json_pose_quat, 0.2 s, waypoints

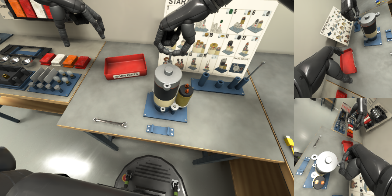R 439 5 1041, -13 2 -99, 20 98 -1, 1, tips 17 34 107, 19 56 108, 6 44 69, -10 41 62, -22 40 56. L 458 277 1064, 0 -1 -100, -57 82 -1, 94, tips 15 8 124, 24 -101 125, 6 -102 125, -10 -41 66, -21 -39 59. Base. Camera 140 15 1265, 53 12 -84, 17 -98 -2
{"right": {"position": [0.439, 0.005, 1.041], "rotation": [0.067, -0.103, -0.992, -0.002], "gripper": 0.001, "thumb": [0.017, 0.034, 0.107], "index": [0.019, 0.056, 0.108], "middle": [0.006, 0.044, 0.069], "ring": [-0.010, 0.041, 0.062], "little": [-0.022, 0.040, 0.056]}, "left": {"position": [0.458, 0.277, 1.064], "rotation": [0.001, -0.298, 0.954, -0.004], "gripper": 0.094, "thumb": [0.015, 0.008, 0.124], "index": [0.024, -0.101, 0.125], "middle": [0.006, -0.102, 0.125], "ring": [-0.010, -0.041, 0.066], "little": [-0.021, -0.039, 0.059]}, "base": [0.000, 0.000, 0.000]}

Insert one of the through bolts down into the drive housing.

{"right": {"position": [0.438, 0.005, 1.030], "gripper": 0.000, "thumb": [0.018, 0.039, 0.104], "index": [0.020, 0.051, 0.105], "ring": [-0.010, 0.040, 0.062], "little": [-0.021, 0.040, 0.056]}, "left": {"position": [0.458, 0.278, 1.064], "little": [-0.021, -0.040, 0.059]}}
